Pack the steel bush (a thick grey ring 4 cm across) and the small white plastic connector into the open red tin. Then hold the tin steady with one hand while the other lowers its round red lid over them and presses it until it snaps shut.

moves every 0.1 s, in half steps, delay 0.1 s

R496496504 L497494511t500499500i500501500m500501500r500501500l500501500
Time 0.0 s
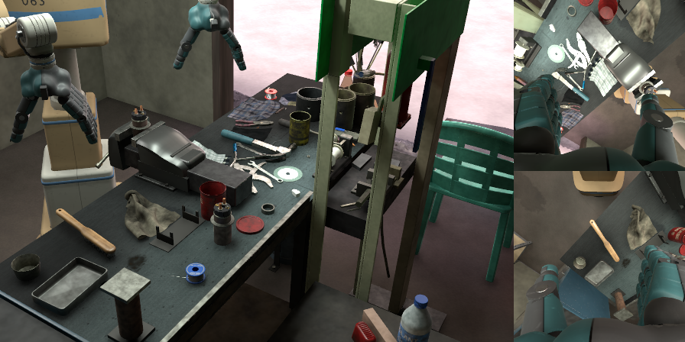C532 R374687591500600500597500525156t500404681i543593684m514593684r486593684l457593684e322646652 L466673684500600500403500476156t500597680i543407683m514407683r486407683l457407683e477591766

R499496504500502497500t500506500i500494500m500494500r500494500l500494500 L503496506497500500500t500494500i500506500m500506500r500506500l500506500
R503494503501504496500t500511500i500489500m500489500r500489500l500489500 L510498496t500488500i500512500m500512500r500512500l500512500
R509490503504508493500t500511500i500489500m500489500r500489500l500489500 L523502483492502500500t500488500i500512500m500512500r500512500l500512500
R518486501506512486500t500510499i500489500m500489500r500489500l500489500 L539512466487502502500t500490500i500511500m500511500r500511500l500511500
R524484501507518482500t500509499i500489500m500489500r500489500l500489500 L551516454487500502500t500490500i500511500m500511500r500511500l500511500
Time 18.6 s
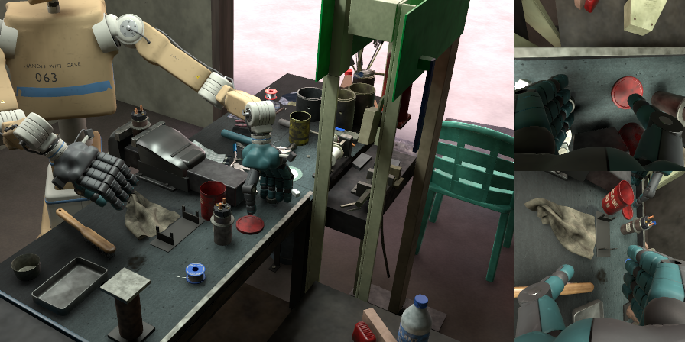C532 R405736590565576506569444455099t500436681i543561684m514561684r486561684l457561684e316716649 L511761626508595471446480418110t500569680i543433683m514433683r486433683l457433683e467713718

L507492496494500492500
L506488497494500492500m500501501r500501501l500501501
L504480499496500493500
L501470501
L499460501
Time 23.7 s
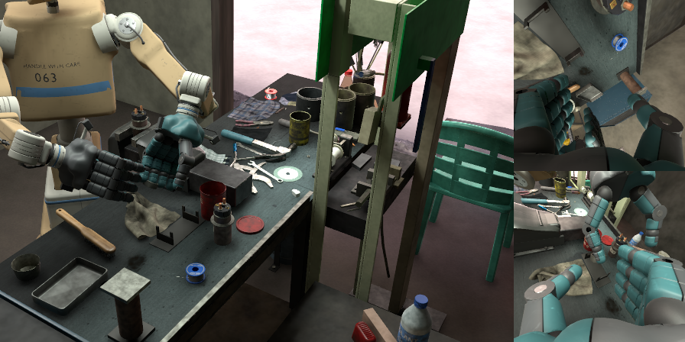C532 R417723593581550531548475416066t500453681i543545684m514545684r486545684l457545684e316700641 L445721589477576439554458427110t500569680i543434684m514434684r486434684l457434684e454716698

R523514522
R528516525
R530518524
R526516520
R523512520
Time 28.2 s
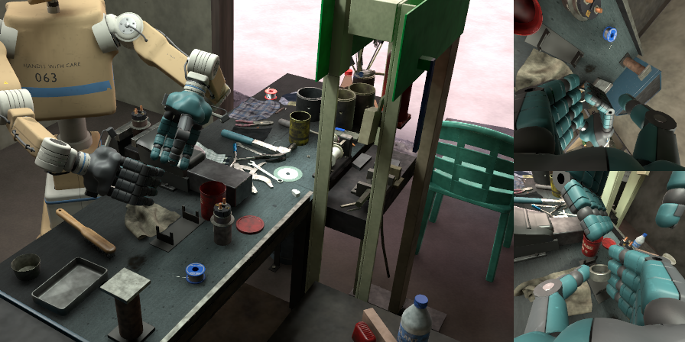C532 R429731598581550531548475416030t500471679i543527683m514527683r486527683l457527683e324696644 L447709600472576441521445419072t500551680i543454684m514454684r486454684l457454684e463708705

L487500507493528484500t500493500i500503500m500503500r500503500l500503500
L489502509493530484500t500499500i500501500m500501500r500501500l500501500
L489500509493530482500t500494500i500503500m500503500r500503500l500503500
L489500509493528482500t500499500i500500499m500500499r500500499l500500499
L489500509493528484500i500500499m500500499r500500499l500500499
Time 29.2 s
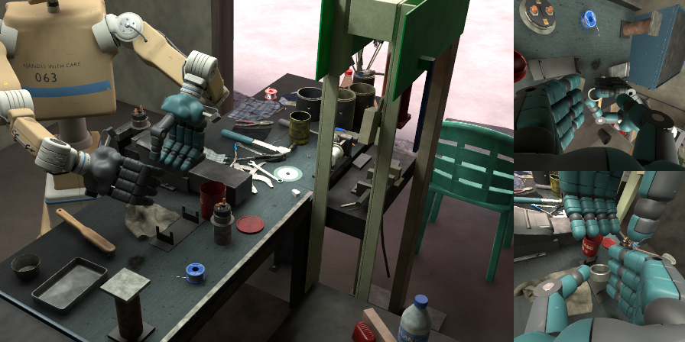C532 R429731598581550531548475416030t500471679i543527683m514527683r486527683l457527683e324697645 L441712604466579449453439436066t500547681i543455683m514455683r486455683l457455683e462710704

L487500507491528483500
L487502510493528482500
Ri500490497r500489496l500490497 L487502510494530483500
L489500509494528483500
L490500507493526484500
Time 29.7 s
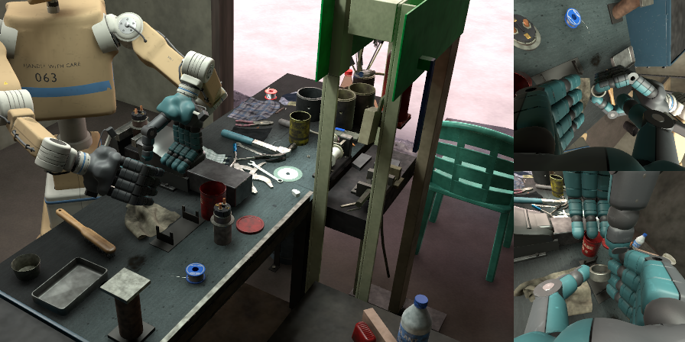C532 R429731598581550531548475416030t500471679i543527683m514527683r486527683l457527683e324697645 L439713605465581453430444455066t500547681i543455683m514455683r486455683l457455683e461710703

L490498507494522486500
Rt500518495i500491498r500490497l500491498 L492498506496516490500
Rt500513497i500494499m500493498r500492498l500494499 L494498503499510496500
hold
L497496503
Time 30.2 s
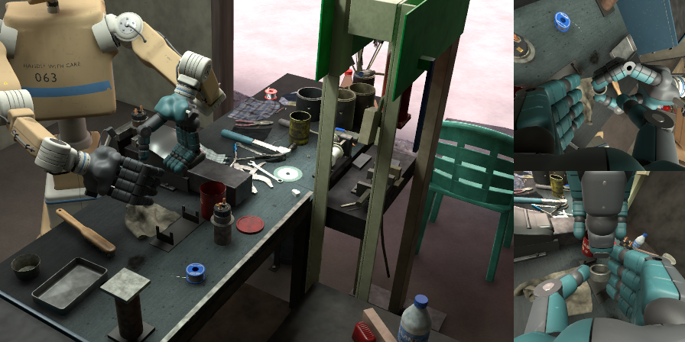C532 R429731598581550531548475416030t500470679i543527683m514527683r486527683l457527683e324697645 L437714606465583456419450469066t500547681i543455683m514455683r486455683l457455683e459711701

hold
hold
L494500500
Rt500512497r500493498 L490508496499498499500
L486518492
L482526487
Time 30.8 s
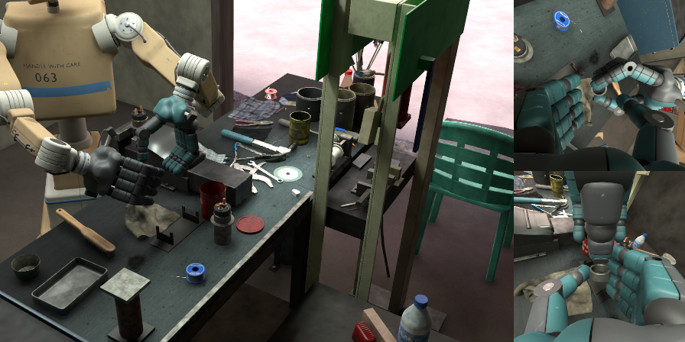C532 R429731598581550531548475416030t500470680i543527683m514527683r486527683l457527683e324697645 L436717605466583455419450469066t500547681i543455683m514455683r486455683l457455683e458713701

Rm500494498 L482532485
L482534485
L482530485
L483526486
L489518492
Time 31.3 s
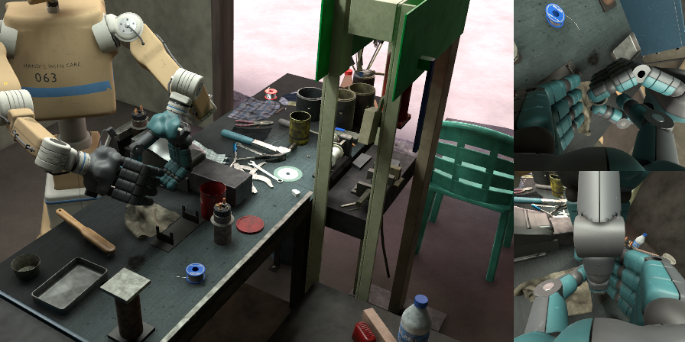C532 R429731598581550531548475416030t500470680i543527683m514527683r486527683l457527683e324697645 L431726600466583455419450469066t500547681i543455683m514455683r486455683l457455683e451720698

L493510496
hold
hold
hold
Lt500494500i500506500m500506500r500506500l500506500
Lt500489500i500511500m500511500r500511500l500511500
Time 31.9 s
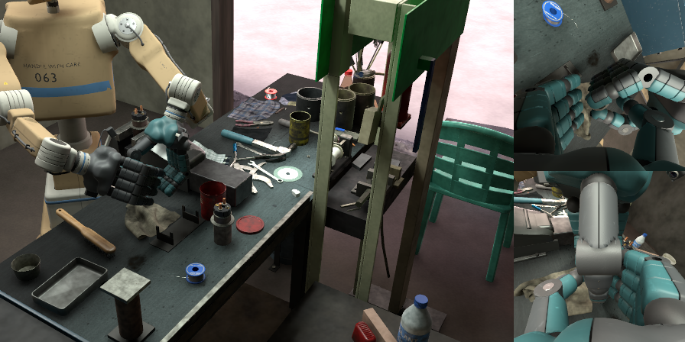C532 R429731598581550531548475416030t500470680i543527683m514527683r486527683l457527683e324697645 L431728599466583455419450469064t500546681i543456683m514456683r486456683l457456683e450721698

Lt500488500i500512500m500512500r500512500l500512500
Lt500488500i500512500m500512500r500512500l500512500
Lt500487500i500512500m500512500r500512500l500512500
Lt500496499i500501500m500501500r500501500l500501500
Lt500492497i500502499m500502499r500502499l500502499
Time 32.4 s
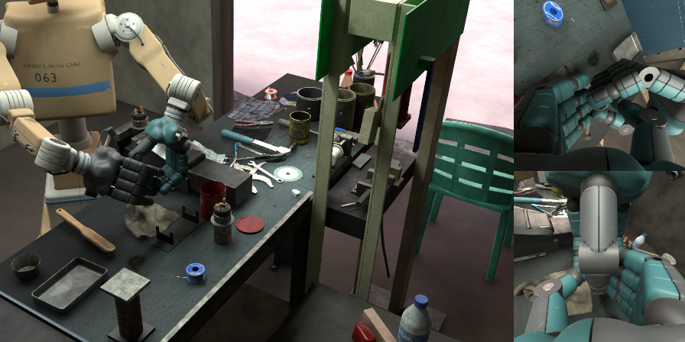C532 R429731598581550531548475416030t500470680i543527683m514527683r486527683l457527683e324697645 L431728599466583455419450468035t500532681i543472684m514472684r486472684l457472684e450721698

Rt500514496i500494498m500493498r500492497l500494498 Lt500486495i500504498m500504498r500504498l500504498
Rt500511497i500495498m500494498r500493497l500495498 Lt500481493i500507497m500508497r500507497l500507497
Lt500484494i500507498r500507498l500507498
Rt500512497i500495499l500495499 Lt500482494i500509498m500511498r500509498l500509498
hold
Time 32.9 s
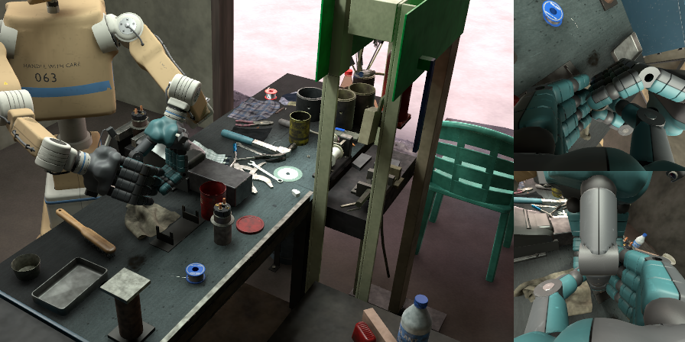C532 R429731598581550531548475416030t500470680i543526683m514526683r486526683l457526683e324697645 L431728599466583455419450468031t500528679i543472683m514471683r486472683l457472683e450721698

hold
Rt500507498i500497499m500497499r500496499l500497499
Rt500501500i500500499m500500499r500500499l500500499
Rt500499500i500501500m500501500r500501500l500501500
Rt500498500i500502500m500502500r500502500l500502500
Rt500498500i500502500m500502500r500502500l500502500
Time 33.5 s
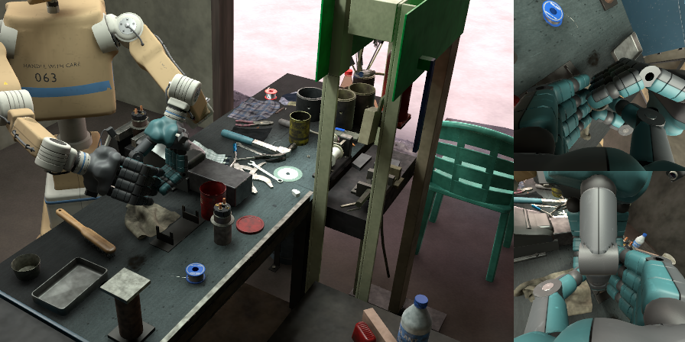C532 R429731598581550531548475416033t500468680i543528683m514528683r486528683l457528683e324697645 L431728599466583455419450468031t500528679i543472683m514472683r486472683l457472683e450721698

Rt500497500i500503500m500503500r500503500l500503500
Rt500491499i500508500m500510500r500510500l500508500
Rt500486500i500514501m500516501r500514501l500514501
Rt500482500i500518500m500520500r500518500l500518500
Rt500475500i500519500m500519500r500519500l500519500
Rt500469499i500519500m500519500r500519500l500519500
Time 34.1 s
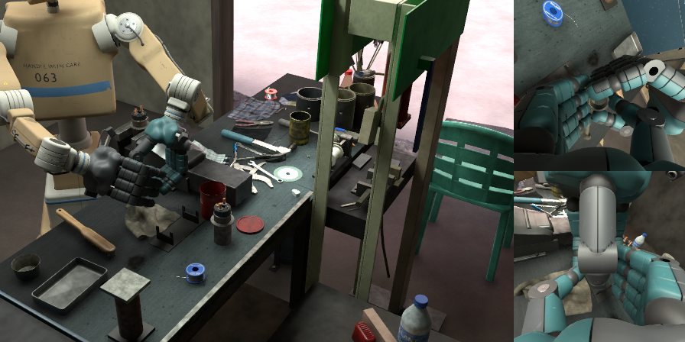C532 R429731598581550531548475416057t500459680i543542683m514542683r486542683l457542683e324697644 L431728599466583455419450468031t500528679i543472683m514472683r486472683l457472683e450721698

hold
Rt500489500i500508500m500508500r500508500l500508500
Rt500499500
hold
hold
hold
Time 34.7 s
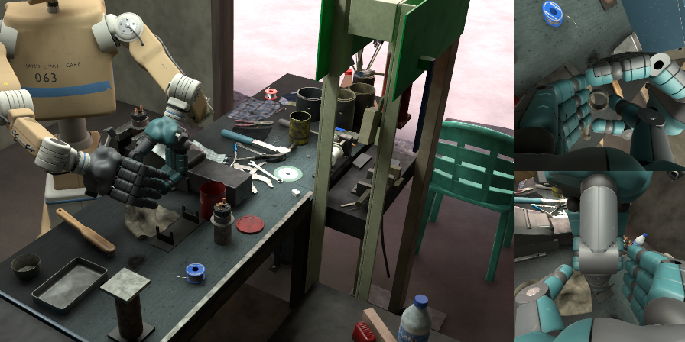C532 R429731598581550531548475416100t500434680i543561683m514561683r486561683l457561683e324697645 L431728599466583455419450468031t500528679i543472683m514472683r486472683l457472683e450721698

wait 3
R489492509
R483488506
R473482502 L503494506t500483495m500511497
R462476496 L513492513
R455472495 L523490525503496500500
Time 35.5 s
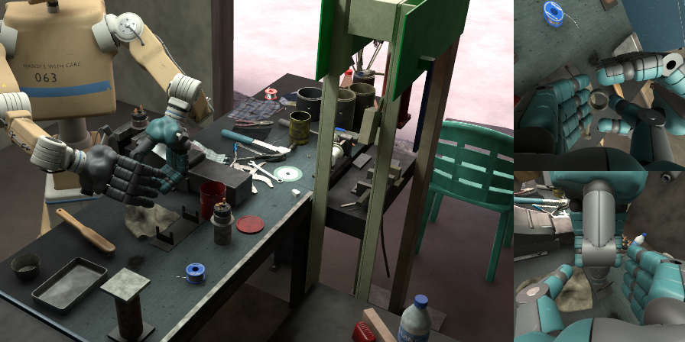C532 R426729597581550531548475416100t500435680i543561683m514561683r486561683l457561683e322699644 L432728600466583455419450468031t500529679i543472683m514472683r486472683l457472683e450721698

R455472495 L530492538506492503500
R462476496 L531496554510486504500
R473482499 L529498562514480506500
R484488502 L526500562517476506500
L526500559520474506500
